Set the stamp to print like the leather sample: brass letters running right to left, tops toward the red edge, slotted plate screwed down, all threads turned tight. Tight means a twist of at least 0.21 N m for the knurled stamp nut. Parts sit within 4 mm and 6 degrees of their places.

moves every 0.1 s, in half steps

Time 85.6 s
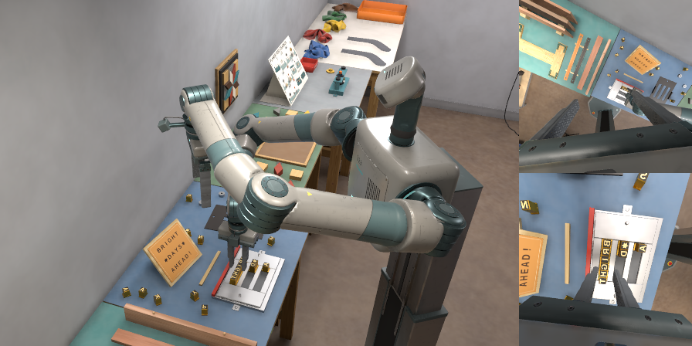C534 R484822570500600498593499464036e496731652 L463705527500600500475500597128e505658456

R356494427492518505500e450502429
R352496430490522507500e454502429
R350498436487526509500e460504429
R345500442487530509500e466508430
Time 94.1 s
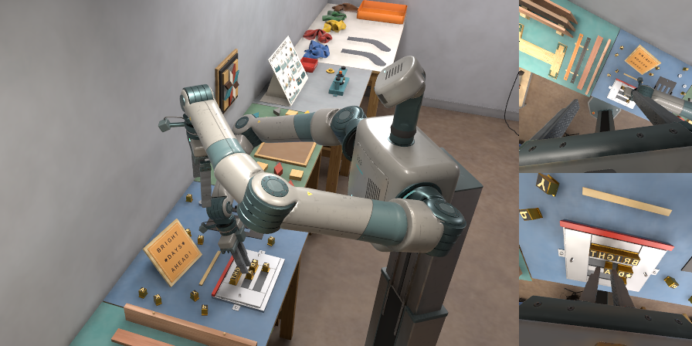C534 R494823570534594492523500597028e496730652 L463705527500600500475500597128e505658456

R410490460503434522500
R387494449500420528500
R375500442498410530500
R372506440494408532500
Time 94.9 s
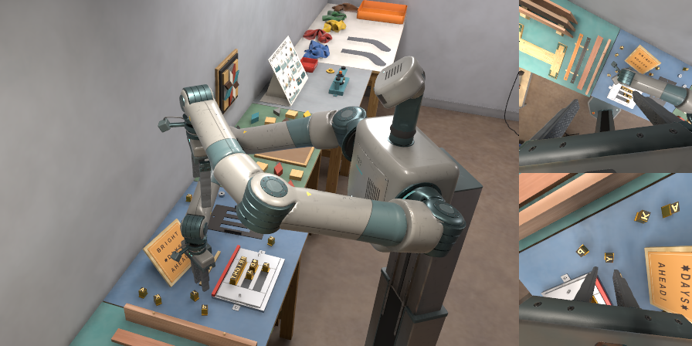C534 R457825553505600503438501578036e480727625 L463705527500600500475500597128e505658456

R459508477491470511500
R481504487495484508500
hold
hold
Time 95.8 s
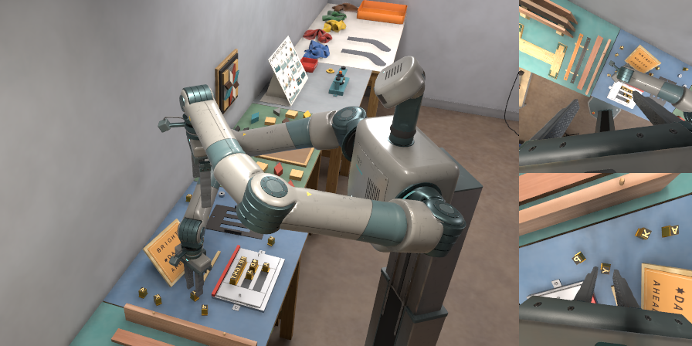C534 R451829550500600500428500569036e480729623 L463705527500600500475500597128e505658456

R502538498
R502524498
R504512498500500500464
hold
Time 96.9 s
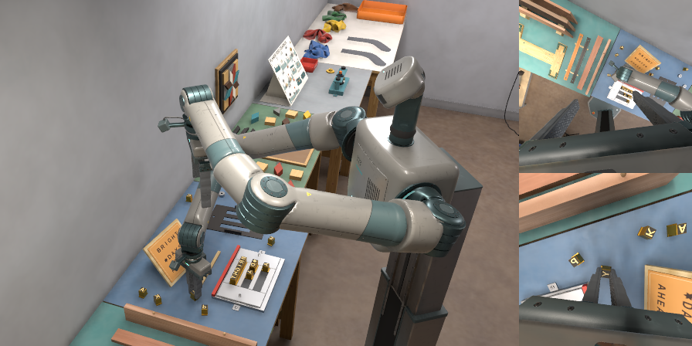C534 R451832550500600500428500569019e481731622 L463705527500600500475500597128e505658456

R504438498500504500500
R508432501500508500500
R516442503500524500500
R526454508500542500500
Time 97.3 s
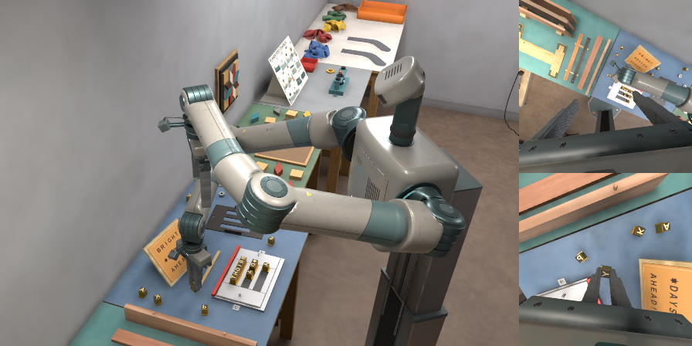C534 R452822550500600500434500575019e480726625 L463705527500600500475500597128e505658456

R541470511500568498500
R553480515500586500500
R561488518500602500500
R567492518500608500500
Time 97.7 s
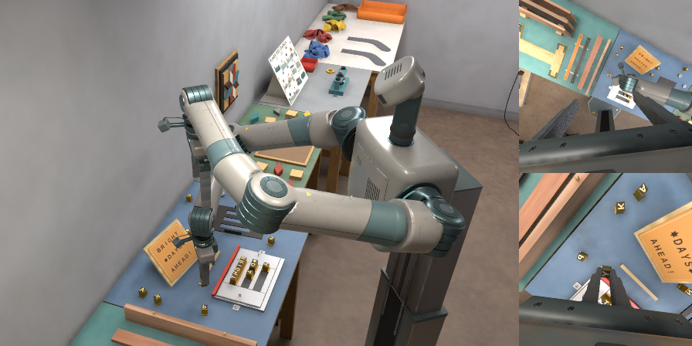C534 R461819553500600500479500598019e482727631 L463705527500600500475500597128e505658456

R567492518500612498500e524522534
R567494518500614498500e526524532
R567496520500614498500e528526532
R567500520500614500500
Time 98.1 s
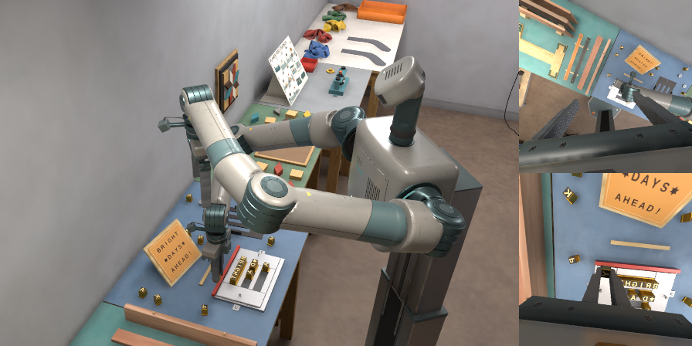C534 R472818557500600500544500590019e487731637 L463705527500600500475500597128e505658456

R569502520500614500500
R567502518500614500500
R567504518500616500500
R567506518500614498500
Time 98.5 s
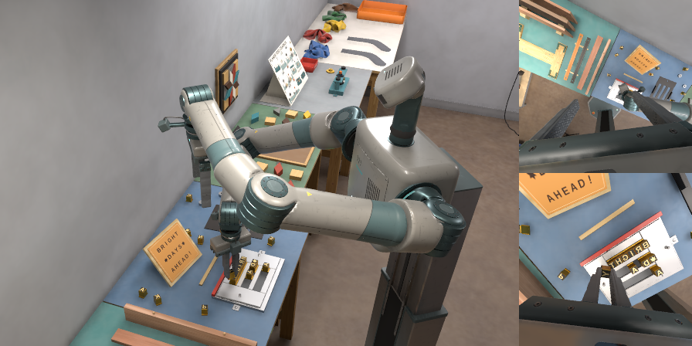C534 R483819560500600500591500542019e493738643 L463705527500600500475500597128e505658456

R565508518502612500500
R561508518502606500500
R553506515502590500500
R543506513500572500500
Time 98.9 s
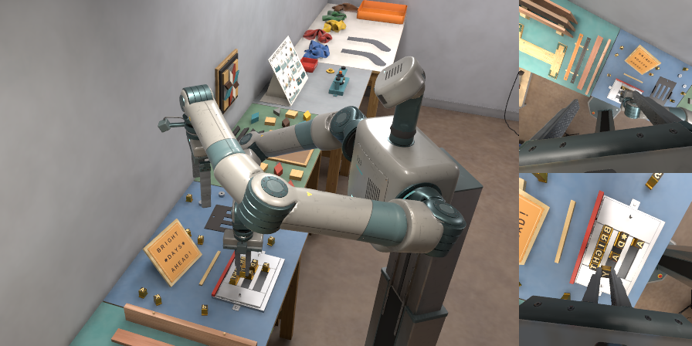C534 R492821564500600500599500484019e501744647 L463705527500600500475500597128e505658456

R530504508500546500500
R518502503500526500500
R508498501500512500500
R504498498
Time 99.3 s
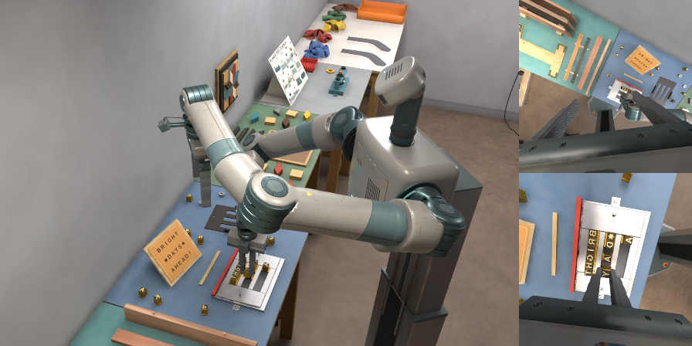C534 R495822565500600500595500468019e504747648 L463705527500600500475500597128e505658456

hold
hold
hold
R502508498
R502518498
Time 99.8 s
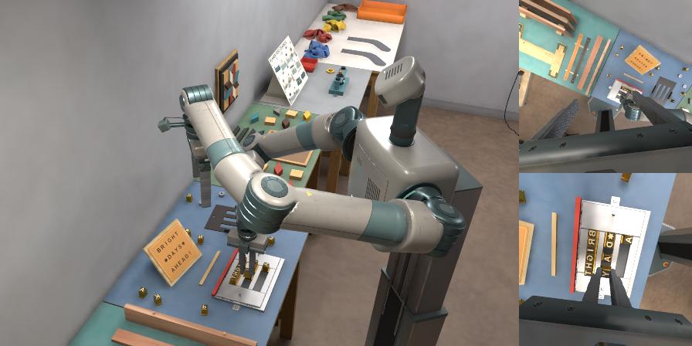C534 R495822565500600500595500468019e504747648 L463705527500600500475500597128e505658456

R504532498
R504536500
R506534502e504506498
R504526504
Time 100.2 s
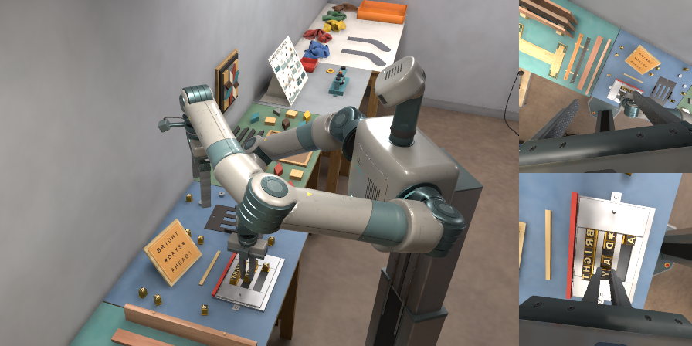C534 R495828565500600500595500468019e505749648 L463705527500600500475500597128e505658456

R504514504
R505508508
R507502512
R509500517
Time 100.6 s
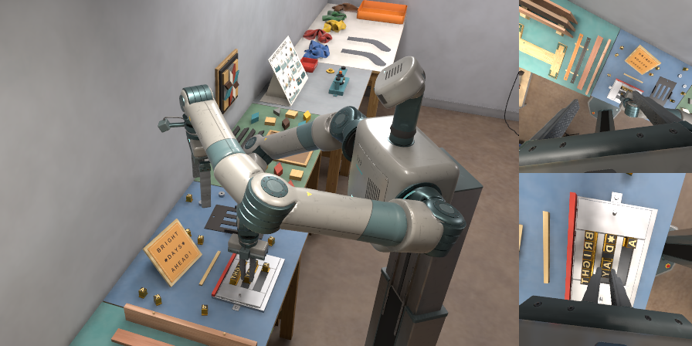C534 R496830567500600500595500468019e506749649 L463705527500600500475500597128e505658456

R511498519
R511498519
R509498515
R506500506
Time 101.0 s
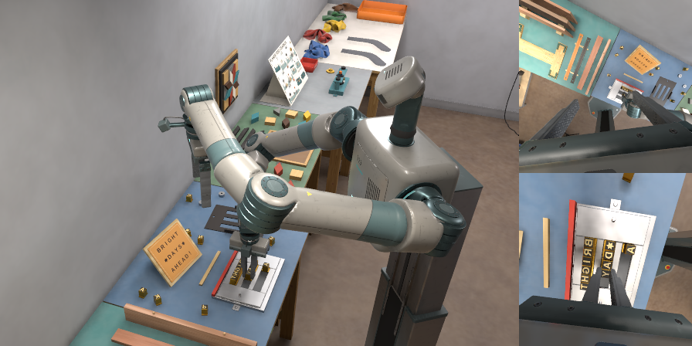C534 R497831570500600500595500468019e508748652 L463705527500600500475500597128e505658456

hold
hold
hold
R504500498500500500513
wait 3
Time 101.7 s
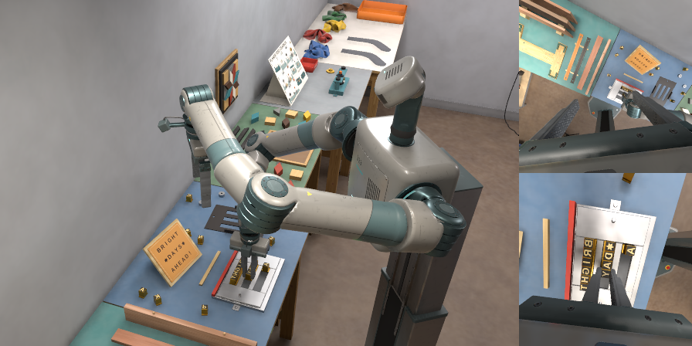C534 R497831570500600500595500468019e508748652 L463705527500600500475500597128e505658456

hold
R502498498
R502488498
R500470498
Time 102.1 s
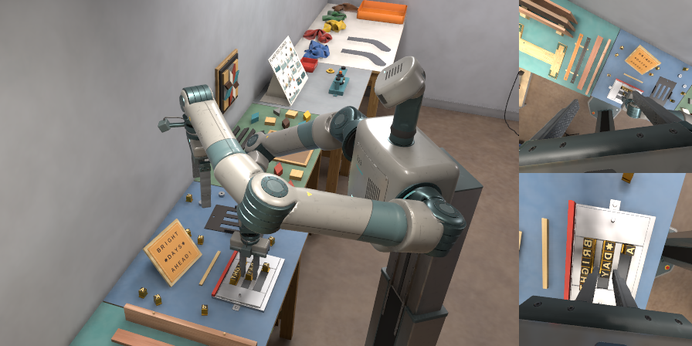C534 R497831570500600500595500468032e508748652 L463705527500600500475500597128e505658456

R502456500500502500500
R504454504500504500500
R507462512500514500500
R512474527500530500500
